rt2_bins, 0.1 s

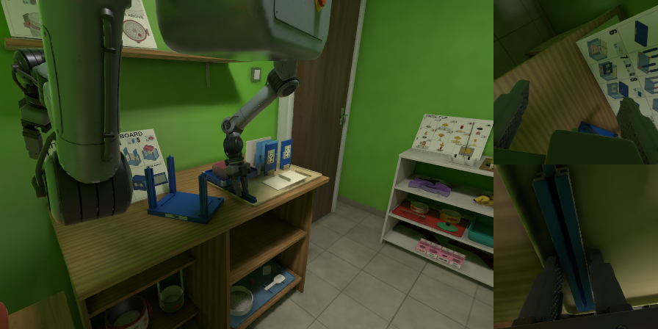R 282 -435 26, -27 8 -96, -29 -96 0, 30. L 524 128 333, 49 -11 -86, 47 -80 37, 94. Base. Camera -233 418 500, 47 -82 -33, -86 -51 2

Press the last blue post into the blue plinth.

0 128 128 128 128 128 128 173 128 128 128 128 128 128 0 128 128 128
